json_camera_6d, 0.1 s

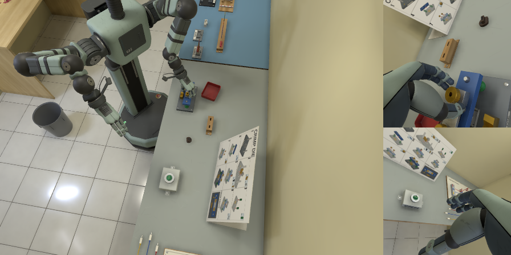R -296 -17 971, 1 45 89, 70 63 -33, 81, tips 13 -10 103, 18 89 104, 3 90 105, -11 90 102. L -25 -191 1375, -1 45 89, -75 -60 29, 34, tips 13 -16 105, 20 -62 105, 5 -63 106, -8 -34 55. Base. Camera 1241, -1 -45 -89
{"right": {"position": [-0.296, -0.017, 0.971], "rotation": [0.713, -0.629, 0.309, 0.701, 0.633, -0.328], "gripper": 0.081, "thumb": [0.013, -0.010, 0.103], "index": [0.018, 0.089, 0.104], "middle": [0.003, 0.090, 0.105], "ring": [-0.011, 0.090, 0.102]}, "left": {"position": [-0.025, -0.191, 1.375], "rotation": [-0.663, 0.667, -0.339, -0.748, -0.596, 0.291], "gripper": 0.034, "thumb": [0.013, -0.016, 0.105], "index": [0.020, -0.062, 0.105], "middle": [0.005, -0.063, 0.106], "ring": [-0.008, -0.034, 0.055]}, "base": [0.000, 0.000, 0.000]}

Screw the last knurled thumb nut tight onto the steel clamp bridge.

{"right": {"position": [-0.294, -0.017, 0.971], "rotation": [0.713, -0.629, 0.310, 0.701, 0.633, -0.328], "gripper": 0.081, "thumb": [0.013, -0.010, 0.103], "index": [0.018, 0.089, 0.104], "middle": [0.003, 0.090, 0.105], "ring": [-0.011, 0.090, 0.102]}, "left": {"position": [-0.022, -0.191, 1.375], "rotation": [-0.285, 0.859, -0.425, -0.958, -0.256, 0.126], "gripper": 0.034, "thumb": [0.013, -0.015, 0.105], "index": [0.020, -0.062, 0.105], "middle": [0.005, -0.063, 0.105], "ring": [-0.008, -0.034, 0.055]}, "base": [0.000, 0.000, 0.000]}
